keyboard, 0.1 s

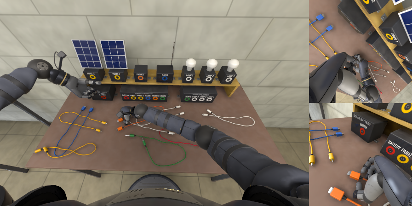R -197 659 369, -37 91 -20, -47 0 88, 16, tips 17 25 106, 17 68 107, 6 44 74, -10 40 66, -21 39 60. L -265 425 409, 97 26 -3, 24 -94 -25, 71, tips 15 12 123, 15 -104 124, 6 -44 74, -10 -40 66, -21 -39 60. Base. Head 0 53. Camera 655, 0 80 61, 100 0 0

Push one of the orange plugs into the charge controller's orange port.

R> x4 thumb 0 4 0 index 0 -4 0
